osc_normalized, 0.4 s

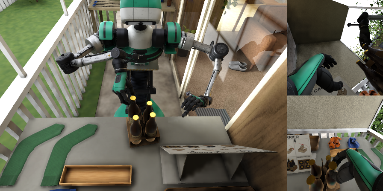R 516 -47 273, 23 48 -85, 89 -45 -1, 21, tips 16 29 124, 24 65 125, 6 64 125, -10 43 56, -22 42 51. L 548 212 219, 69 -70 -16, -2 20 -98, 57, tips 15 -10 124, 21 -83 126, 4 -83 125, -13 -83 122, -28 -85 109. Base. Camera 1022 -22 865, -67 4 -74, 3 100 3

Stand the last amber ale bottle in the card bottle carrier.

[0.005, -0.004, -0.283, -0.029, 0.002, 0.000, 0.88, 0.000, 0.000, 0.000, 0.000, 0.000, 0.000, 0.000, 0.000, 0.000, 0.000, 0.000, 0.000, 0.000, 0.000, 0.000, 0.000, 0.000, 0.000, 0.000, 0.000, 0.000, -0.20, 0.000, 0.000, 0.000, 0.000, 0.000, 0.000, 0.000, 0.000, 0.000, 0.000, 0.000, 0.000, 0.000, 0.000, 0.000, 0.000, 0.000, 0.000]
